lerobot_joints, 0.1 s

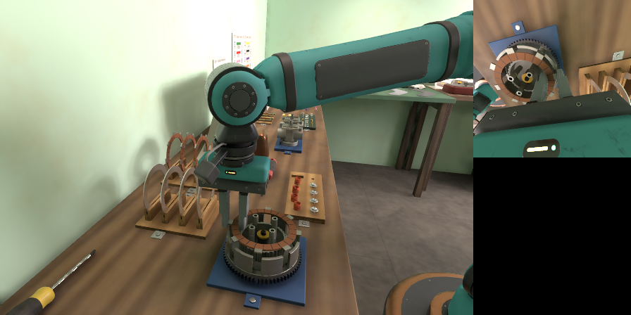R joints -30 12 89 0 80 112, 680 360 74, 0 0 -100, 99 14 0, 19. Camera 532 744 371, 32 -86 -39, -93 -36 1
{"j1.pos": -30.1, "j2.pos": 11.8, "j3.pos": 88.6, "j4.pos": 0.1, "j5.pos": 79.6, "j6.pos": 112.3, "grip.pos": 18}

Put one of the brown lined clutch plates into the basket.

{"j1.pos": -30.1, "j2.pos": 11.8, "j3.pos": 89.0, "j4.pos": 0.1, "j5.pos": 79.1, "j6.pos": 112.2, "grip.pos": 0}
